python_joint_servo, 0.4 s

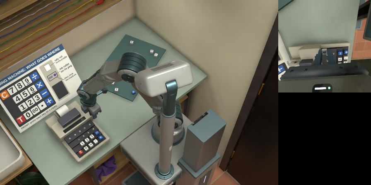R joints -54 18 -20 127 10 36 -64, 367 227 113, 0 0 -100, -100 -1 0, 17. Torso joints 539. Base. Camera -530 623 1674, 45 -35 -82, -65 -76 -3
arm.servo_j([-0.948, 0.321, -0.349, 2.224, 0.176, 0.620, -1.109])
arm.gripper.move(0.017)
torso.move(0.539)
base.move(0.000, 0.000, 0.000)

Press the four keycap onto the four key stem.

arm.servo_j([-1.144, 0.415, -0.317, 2.062, 0.206, 0.692, -0.881])
arm.gripper.move(0.008)
